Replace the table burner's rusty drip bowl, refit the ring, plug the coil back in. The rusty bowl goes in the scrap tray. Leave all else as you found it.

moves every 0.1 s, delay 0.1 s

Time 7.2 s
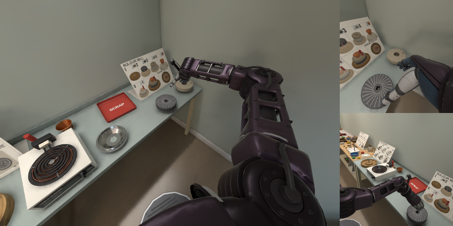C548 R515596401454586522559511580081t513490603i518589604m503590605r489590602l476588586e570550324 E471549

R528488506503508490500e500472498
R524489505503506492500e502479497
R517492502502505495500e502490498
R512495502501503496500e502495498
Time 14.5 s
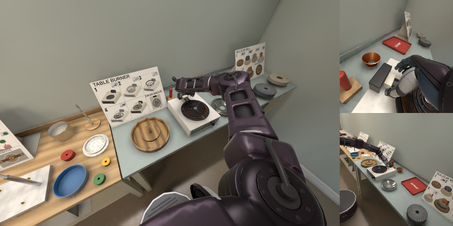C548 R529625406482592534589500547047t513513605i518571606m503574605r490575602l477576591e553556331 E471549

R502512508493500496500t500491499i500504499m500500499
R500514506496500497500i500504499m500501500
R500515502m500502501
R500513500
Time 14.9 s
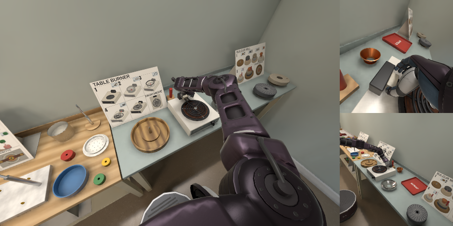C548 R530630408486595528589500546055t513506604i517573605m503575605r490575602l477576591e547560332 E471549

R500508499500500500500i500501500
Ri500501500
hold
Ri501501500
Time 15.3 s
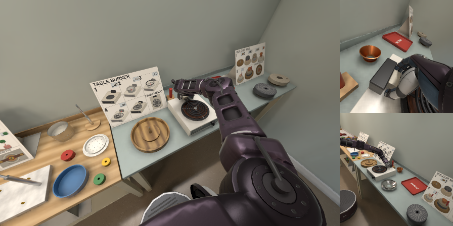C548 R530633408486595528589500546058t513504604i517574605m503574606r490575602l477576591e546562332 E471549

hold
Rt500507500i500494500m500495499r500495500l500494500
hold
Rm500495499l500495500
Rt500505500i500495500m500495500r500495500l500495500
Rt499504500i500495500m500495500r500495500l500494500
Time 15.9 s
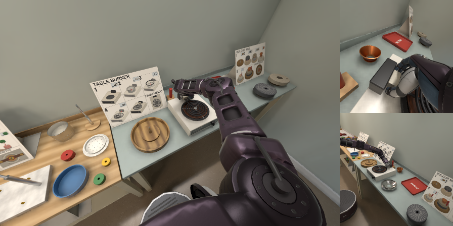C548 R530633408486595528589500546046t513510604i517569605m503569605r490571602l477570591e546562332 E471549

Rt499504500i500495500r500495500
Rt500504500i501495500m500496500r500495500l500495500
Rt500504500i501495500m500496500r500495500l500495500
Rt500499500i500498500m500496500r500495500l500495500
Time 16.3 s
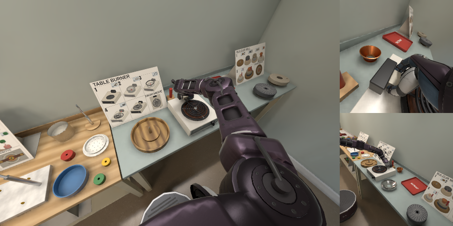C548 R530633408486595528589500546038t513514604i517564605m504564605r490564602l477563592e546562332 E471549

Rt500507499i500497500m500499500r500496500l500499500
Rt502523495i500489498m500496499
Rt502530492i500486497m500494498
Rt502527492m500493498
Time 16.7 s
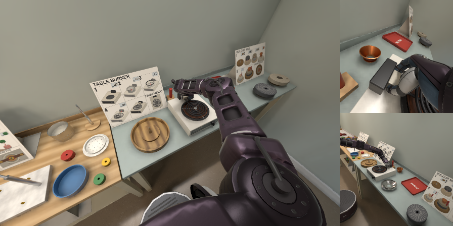C548 R530633408486595528589500546035t513516604i517563605m504564605r490560602l477561592e546562332 E471549

Rt503529491i500483496m500490498r500498500l500498500
hold
Rt503532488i500480495m500489497
Rt504536485i499478494m500488496r500494498
R500499499t504538484
hold
Rm501488496
hold
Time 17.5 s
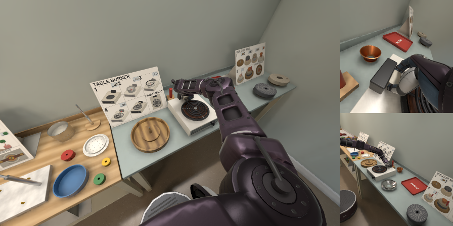C548 R530632408486595528588500547034t513517604i517563605m504563605r489558602l477559592e546562332 E471549

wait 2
R501499497
R502500495
R504500493
R504500491
R504500493
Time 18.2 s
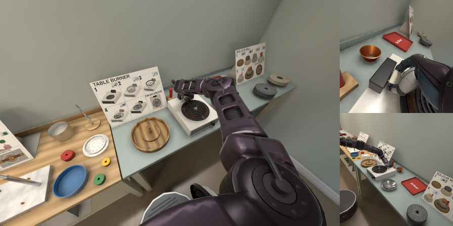C548 R531633407486595528588500547034t513517604i517563605m504563605r489558602l477559592e549561331 E471549

R503500495
R502500496e502496500
R502500496
R501500496
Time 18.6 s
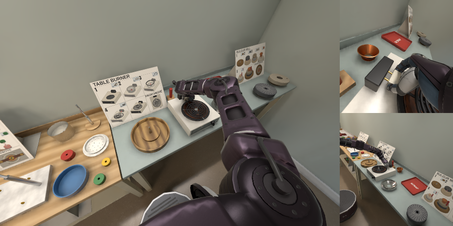C548 R531632406486595528588500547034t514517604i516563605m504563605r490558602l477559592e550560331 E471549

Rt502537484i501477493r500497499
hold
hold
R502498495502500501500
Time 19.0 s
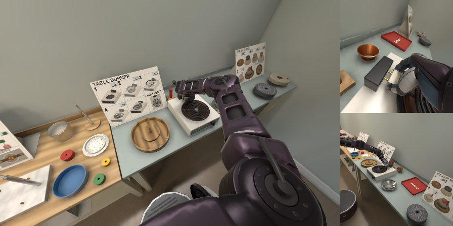C548 R532632405486595528588500547034t514517604i518563605m504563605r491558602l477559592e550559331 E471549

R503497494504500502500
R503495493508500504500
R503495493511500506500
R501494494515500508500
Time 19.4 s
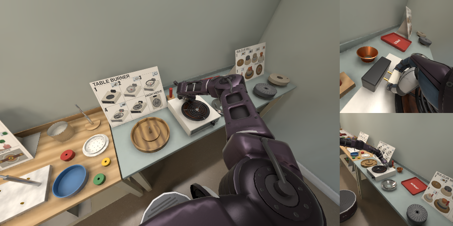C548 R532631404482591536588499547034t514517604i519563605m504563605r490558602l477559592e555558330 E471549

R500494496516500509500t500531489i499482495m500490497r500498500e524507491
R500494497516500509500t499527491i499484496m500491498r500499500e523511490
R501495497515500508500t500527491e522513489
R501495497512500506500t501530489i499481495m500490498r500497499e515510492
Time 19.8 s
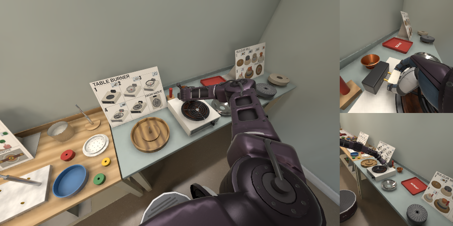C548 R532629404473580554589499546034t512517604i518563605m504564605r490557602l477559592e563562327 E471549

R500497497508499505500t502534487i499479494m500488497e510508495
R499498498505499503500t503537484i499477493r500497499
Rm500487496r500498500
Rt504537484r500499500
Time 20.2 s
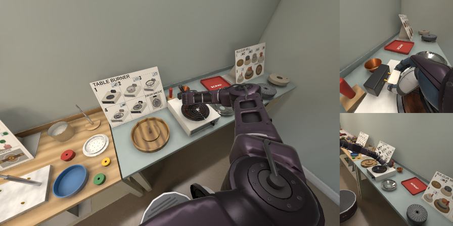C548 R532629404469574559588500547034t512517604i518563605m504564605r490554601l477559592e566564325 E471549

Rr500501501
R500498499500500500500m500487497r500503501
hold
hold
R499499499r500499500
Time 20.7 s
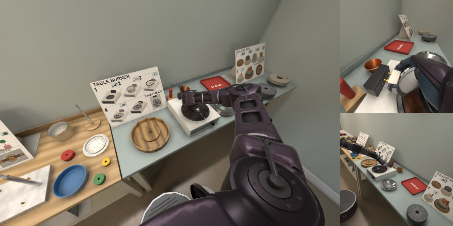C548 R532628404469575559589500546034t512517604i518563605m503564605r490557602l477559592e566564325 E471549

Rr500489499l501507500
Rr500485494l502512499
Rr501486494l501514498
Rr502486493l500514497
Rr502486493l498514496
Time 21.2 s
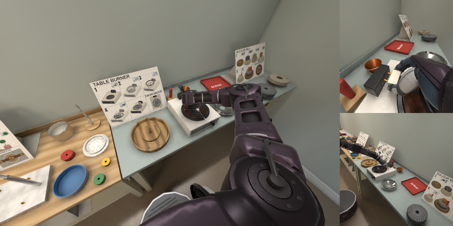C548 R532628404469575559588500547034t512517604i518563605m503564605r489549600l478571591e566564325 E471549

Rl498513495
Rm500489497r501488493l498510496
Ri499479494r502490494l498507497
hold
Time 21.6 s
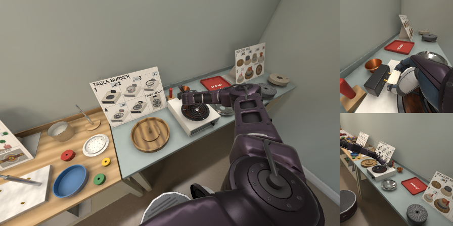C548 R532628404469574559588500547034t513516604i518562605m503563604r489545599l476586585e566564325 E471549

hold
R500491498498500499500
R500483497495500497500
R500473494492496495500l499504498
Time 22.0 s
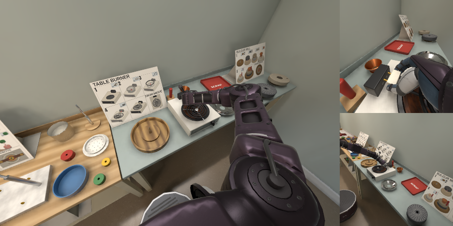C548 R532627403469575559588500547034t514516604i518562605m503562604r490546599l474589585e567562325 E471549

R501469489491492494500
R501470484493486495500l499504497
R501477480495482497500
R501485478498480498500
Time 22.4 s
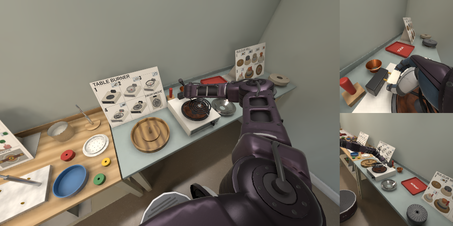C548 R533617399468582548582499557034t514516604i518562605m503562604r490546599l474593583e575556321 E471549

R501489477499479499500
R500491477500478499500
R500491478499478499500
R499492478499479499500
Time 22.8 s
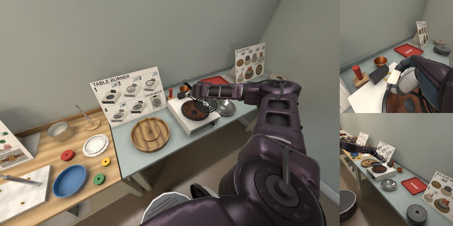C548 R532613391457583537564499577034t514516604i518562605m503562604r490546599l474592583e585554314 E471549

R499491478500479499500
R499492478500479499500
R500492478499479499500
R500492478499479499500
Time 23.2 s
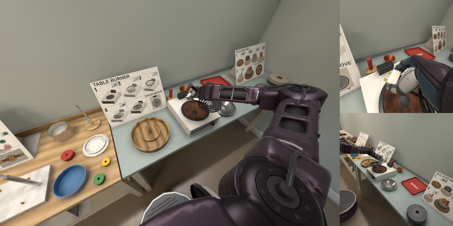C548 R532611383450583524541498591034t514516604i518562605m503562604r490546599l474592583e592553306 E471549

R500492479499479499500
R499492480500480499500
R499493482500482499500
R499494486500486499500
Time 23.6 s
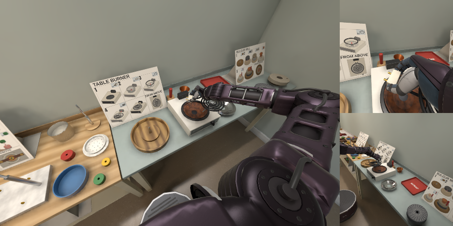C548 R532608375446583510515498599034t514516604i518562605m503562604r490546599l474592583e597553300 E471549

R499496490500490499500
R499497494
hold
hold
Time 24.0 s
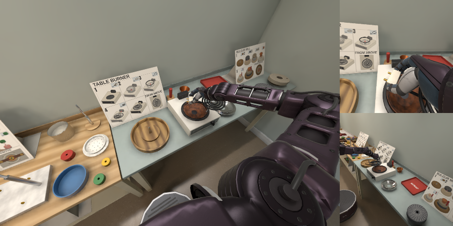C548 R532607372445583504504498600034t514516604i518562605m503562604r490546599l474593583e598553298 E471549

hold
B500499500
B500495500
B501488500
R500500500 B501482500
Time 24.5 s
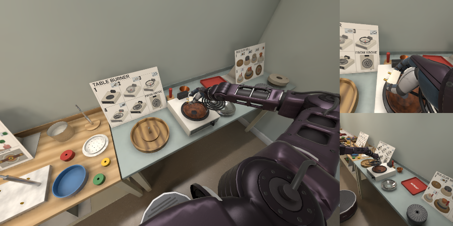C548 R532606372445584504504498600034t514516604i518562605m503562604r490546599l474593582e599553299 E471549

B502476500
B502470500
B503464500
B503459500
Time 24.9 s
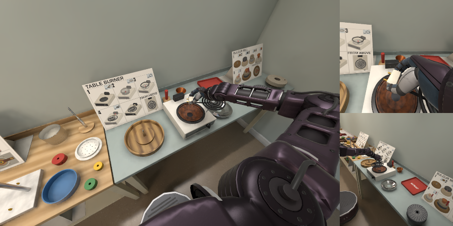C548 R532607372445584504504498600034t514516604i518562605m503562604r490546599l473593582e599553298 E471549

B503455500
B503450500
B504446500
B504443500
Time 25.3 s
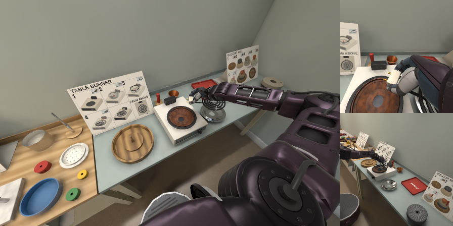C548 R532607372445584504504498600034t514516604i518562605m503562604r490546599l473593582e599553299 E471549

B504441500
B504438500
B505436500
B505435500
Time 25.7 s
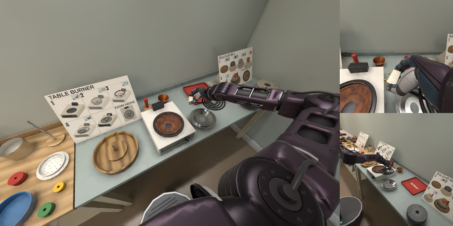C548 R532607372445584504504498600034t514516604i518562605m503562604r490546599l473593582e598553298 E471549

B505435500
B504436500
B504437500
B504438500
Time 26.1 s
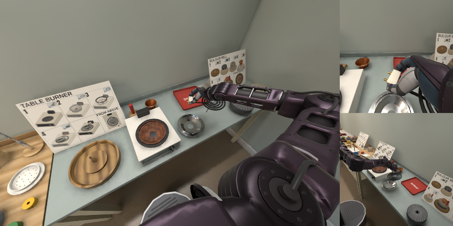C548 R531607371445583504504498600034t514516604i518562605m503562604r490546599l473593582e598553298 E471549

B504441500
B504444500
B504446500
B504450500
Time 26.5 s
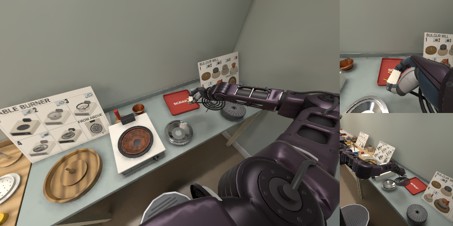C548 R531607371445583504504498600034t514516604i518562605m503562604r490546599l473593582e598553298 E471549

B503455500
B503460500
B502465500
B502470500
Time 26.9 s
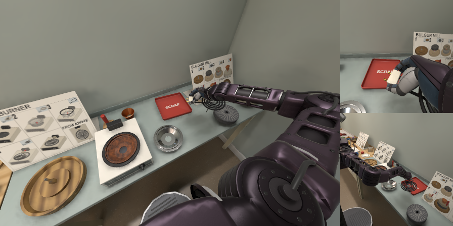C548 R531607371445583504504498600034t514516604i518562605m503562604r490546599l473593582e598553298 E471549

B502476500
B502482500
B501489500
hold
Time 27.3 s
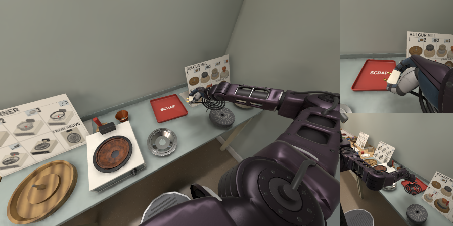C548 R531607371445583504504498600034t514516604i518562605m503562604r490546599l473593582e598553298 E471549

hold
hold
hold
hold
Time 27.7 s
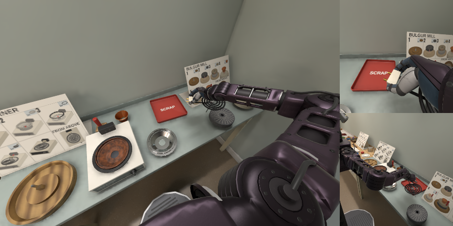C548 R531607372445584504504498600034t514516604i518562605m503562604r490546599l473593582e598553298 E471549

R500499495500497499500
R498499490500494499500
R497499482500489499500
R497499476500486499500
